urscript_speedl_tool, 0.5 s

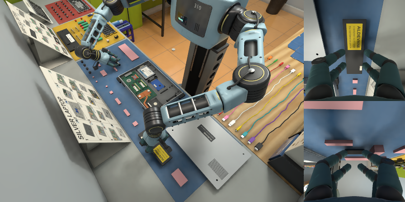R -240 715 774, 57 68 45, -62 0 78, 32, tips 19 -23 131, 19 25 131, -19 16 129, -19 -16 129. L -3 690 234, 0 100 0, -79 0 -61, 42, tips 19 30 130, 19 -28 130, -19 -28 130, -19 28 130. Base. Camera 750, -2 84 55, 100 2 0

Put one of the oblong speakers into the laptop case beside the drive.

speedl(in_tool([0.000, 0.000, 0.000, 0.00, 0.00, 0.00]), a=5) # right
rq_move(163) # right
set_thumb([0.000, -0.009, 0.003]) # right
set_index([0.000, 0.012, 0.003]) # right
set_middle([0.000, 0.010, 0.003]) # right
set_ring([0.000, -0.011, 0.003]) # right
speedl(in_tool([0.000, 0.000, 0.000, 0.00, 0.00, 0.00]), a=5) # left
rq_move(153) # left
set_thumb([0.000, 0.004, 0.003]) # left
set_index([0.000, -0.010, 0.003]) # left
set_middle([0.000, -0.012, 0.003]) # left
set_ring([0.000, 0.010, 0.003]) # left
set_base([0.000, 0.000, 0.000])
